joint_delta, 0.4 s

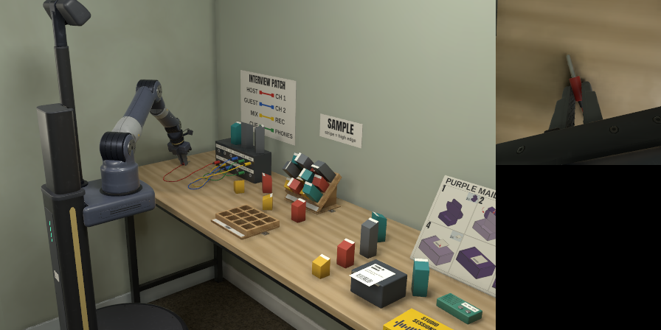R joints -39 70 55 -10 36 24, 588 405 15, 32 13 -94, 37 -93 0, 12. Torso joints 533. Base. Camera -781 -1911 884, 58 75 -31, 79 -61 -1

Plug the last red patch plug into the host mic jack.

R505457520504522497488 B500500500
